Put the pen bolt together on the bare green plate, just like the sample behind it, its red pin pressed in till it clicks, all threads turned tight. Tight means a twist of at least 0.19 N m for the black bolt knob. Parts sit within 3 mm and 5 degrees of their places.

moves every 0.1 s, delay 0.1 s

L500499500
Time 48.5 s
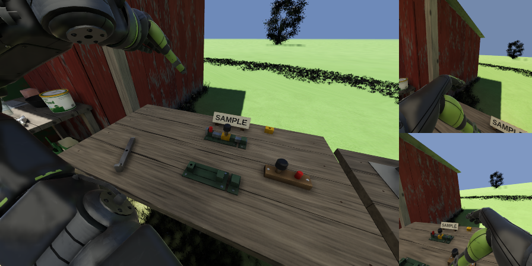C535 R586533286440556556537457582096t515488623i521606624m504606625r487607622l472604602e619581199 L483507348550563560543542420096t515512623i521394624m504394625r487393622l472396602e399517300 E541535

hold
Li501500500r500511501l500502501
Li502500500m501500500r500542494l502524507
Li502500500m502500500r502563467l506554496
R501499500 Lr503551448l507561468
Ll505539455
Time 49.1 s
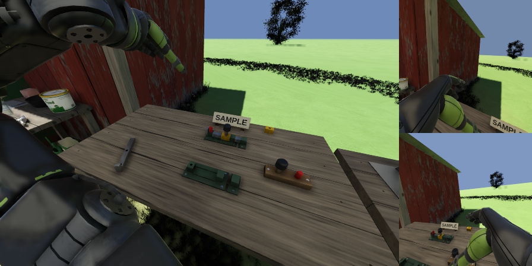C535 R586533286440556556537457582096t515488623i521606624m504606625r487607622l472604602e619581199 L483507348550563560543542420096t515512623i523395624m505394625r488449603l476437606e399517300 E541535

Ll501511465
Ll500499484
Lr500500495l500499494
Ll501500497
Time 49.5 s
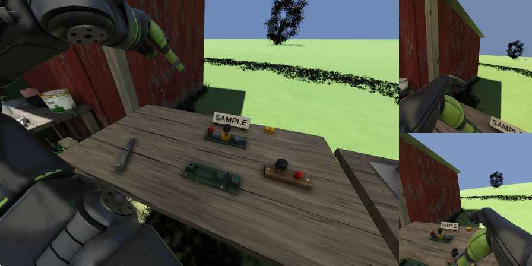C535 R586533286440556556537457582096t515488623i521606624m504606625r487607622l472604602e619581199 L483507348550563560543542420096t515512623i523394624m506394625r490460571l478461563e399517300 E541535

Ri501500500r500489501l500498501
Ri502500500m501500500r500458494l502476507
Ri502500500m502500500r502437467l506446496
Rm502500500r503449447l507439468
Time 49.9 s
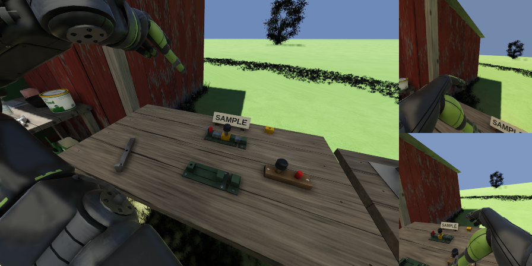C535 R586533286440556556537457582096t515488623i522605624m504606625r487590622l472598605e619581199 L483507348550563560543542420096t515512623i523394624m506394625r490460567l479461560e399517300 E541535

Rr502476456l505461455
Rr501496479l501489465
Rl500501484
Rr500500498l500501494
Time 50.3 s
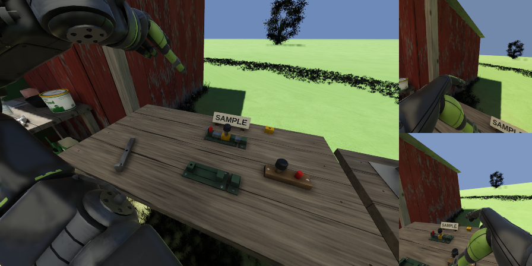C535 R586533286440556556537457582096t515488623i523606624m506606625r490539570l478538564e619581199 L483507348550563560543542420096t515512623i523394624m506394625r490460567l479461560e399517300 E541535

R500498499r500501496l501500497 L501498500
R500493499e500493500 L501493500e500493500
R500486500r500500498e500486500 L501486499e500486500
R501479500r500500499e500480501 L500479499e500480500
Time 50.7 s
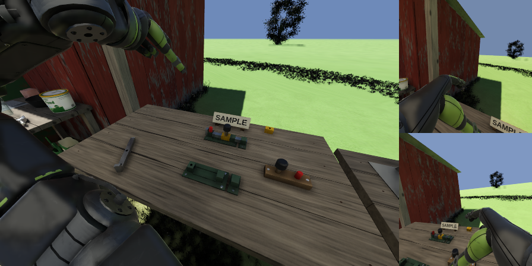C535 R586532286440556556537457582096t515488623i523606624m506606625r490540567l479539560e619580199 L483506348550563560543542420096t515512623i523394624m506394625r490460567l479461560e399516300 E541535

R501475500e501476502 L500475500e500477499
R500473500e501475502 L500473500e501476498
R500476500e501477501 L501476500e501478499
R501480500e500481500 L501480500e500481500
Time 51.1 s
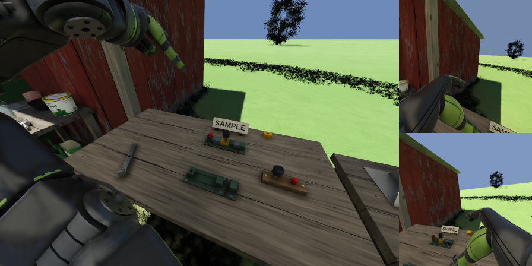C535 R586531286440556556537457582096t515488623i523606624m506606625r490540566l479539560e620580200 L483505348550563560543542420096t515512623i523394624m506394625r490460567l479461560e399516299 E541535

R501481500e500482499 L500481500r500499500e500481500
R500480500e500481499 L500480500e500480500
R500479500e500480499 L500479499e500479500
R500480499e499480499 L500480499e500480501
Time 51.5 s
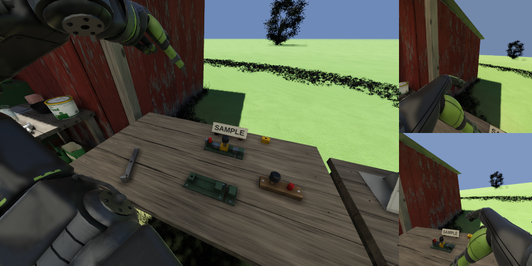C535 R586531286440556556537457582096t515488623i523606624m506606625r490540566l479539560e620578200 L483505348550563560543542420096t515512623i523394624m506394625r490460567l479461560e399515299 E541535

R500479499e500479500 L500478499e500479500
R500479500e500479500 L501478500e500479500
R501479500e500480500 L501480500e500480500
R501481499e499481499 L500481500e500481501
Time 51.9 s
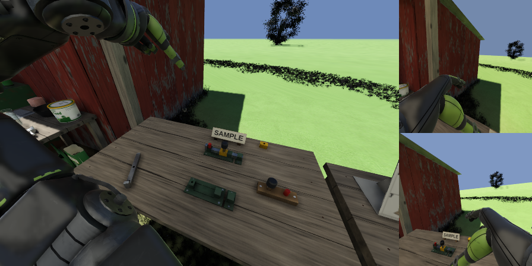C535 R586531286440556556537457582096t515488623i523606624m506606625r490540566l479539560e620579200 L483505348550563560543542420096t515512623i523394624m506394625r490460567l479461560e399516299 E541535

R500484499e498484497 L500484499e499483502
R499490499e498490497 L500490499e499488502
hold
hold
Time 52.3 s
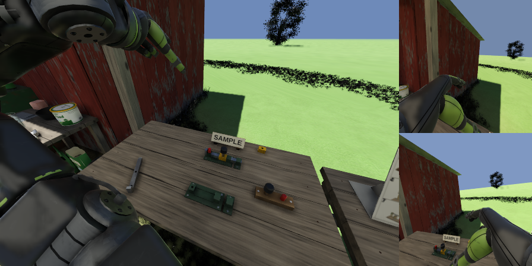C535 R586533286440556556537457582096t515488623i523606624m506606625r490540566l479539560e619581199 L483507348550563560543542420096t515512623i523394624m506394625r490460567l479461560e399517300 E541535

hold
hold
hold
B500500502
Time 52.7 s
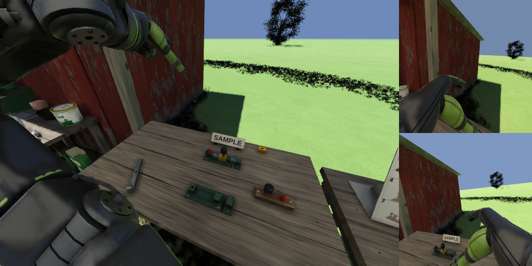C535 R586533286440556556537457582096t515488623i523606624m506606625r490540566l479539560e619581199 L483507348550563560543542420096t515512623i523394624m506394625r490460567l479461560e399517300 E541535

B500501509
R500499500 B499502520
B498503531
B498504542
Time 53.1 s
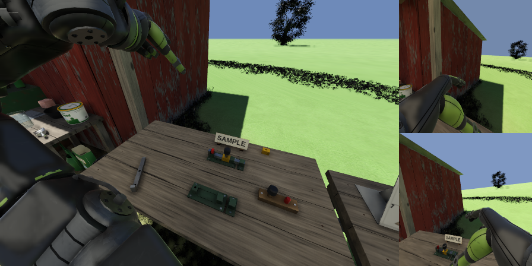C535 R586533286439556556537457582096t515488623i523606624m506606625r490540566l479539560e619581199 L483507348550563560543542420096t515512623i523394624m506394625r490460567l479461560e398517299 E541535

B497506551
B497507559
B496507566
B496507572
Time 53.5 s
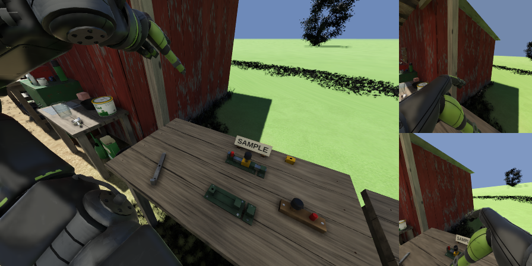C535 R586533286439556556537457582096t515488623i523606624m506606625r490540566l479539560e619581196 L483507348550563560543542420096t515512623i523394624m506394625r490460567l479461560e401517302 E541535

B496508576
B496508579
R500499499 B495508580
B495508579
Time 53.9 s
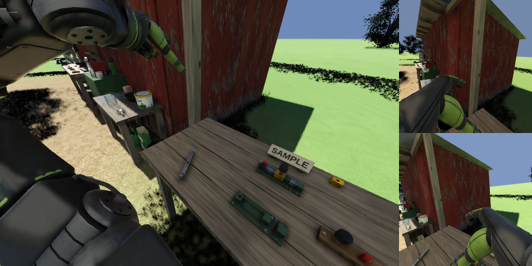C535 R586533286439556556537457582096t515488623i523606624m506606625r490540566l479539560e619581195 L483507348550563560543542420096t515512623i523394624m506394625r490460567l479461560e402517302 E541535

B496508577
B496508573
B496507567
B496506561
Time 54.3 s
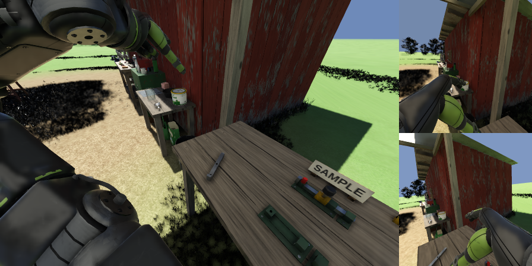C535 R586533286439556556537457582096t515488623i523606624m506606625r490540566l479539560e619581199 L483507348550563560543542420096t515512623i523394624m506394625r490460567l479461560e399517299 E541535

B497505553
B498505544
B499504533
B499502522
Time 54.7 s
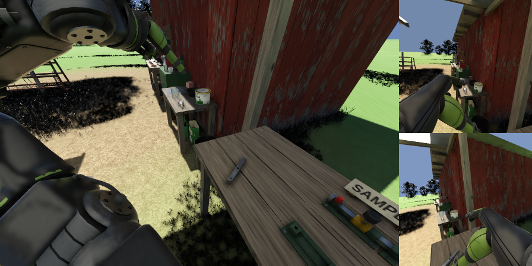C535 R586533286440556556537457582096t515488623i523606624m506606625r490540566l479539560e619581199 L483507348550563560543542420096t515512623i523394624m506394625r490460567l479461560e399517300 E541535

B499501511
hold
hold
hold
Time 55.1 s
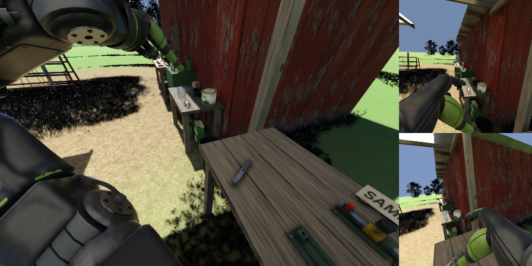C535 R586533286440556556537457582096t515488623i523606624m506606625r490540566l479539560e619581199 L483507348550563560543542420096t515512623i523394624m506394625r490460567l479461560e399517300 E541535

hold
hold
hold
L499500500
L498501502498499498500
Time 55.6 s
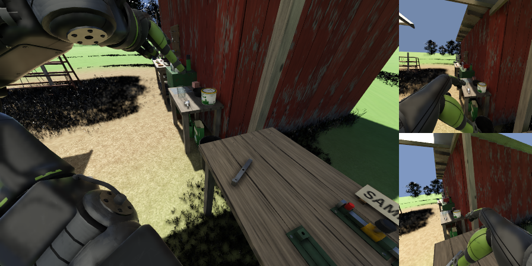C535 R586533286440556556537457582096t515488623i523606624m506606625r490540566l479539560e619581199 L483507348550563560543542420096t515512623i523394624m506394625r490460567l479461560e399517300 E541535

L495503505496499496500
L493506509495499495500e497510504
L491509512494498494500e496512504
L490512514492497493500e496514507
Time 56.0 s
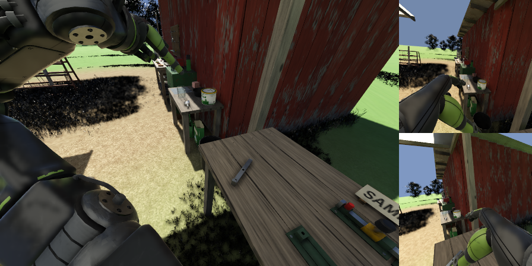C535 R586533286440556556537457582096t515488623i523606624m506606625r490540566l479539560e619581199 L480510352553563556547533418096t515512623i523394624m506394625r490460567l479461560e398521301 E541535

L490515517490497491500e496518509
L491519519488497490500e496521511
L492523520487498489500e499524513
L494526521485498489500e500525515
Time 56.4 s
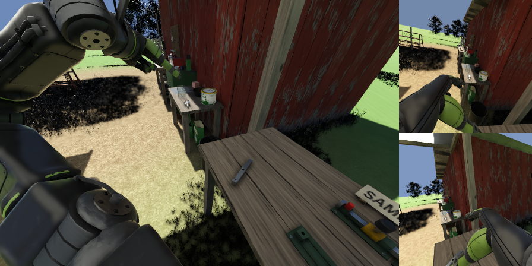C535 R586533286440556556537457582096t515488623i523606624m506606625r490540566l479539560e619581199 L477517358559564549553514417096t515512623i523394624m506394625r490460567l479461560e397528305 E541535

L498531522484498489500e502527517
L503535521483498489500e505528519
L508538520482499489500e508529520
L514541518481500489500e512529522
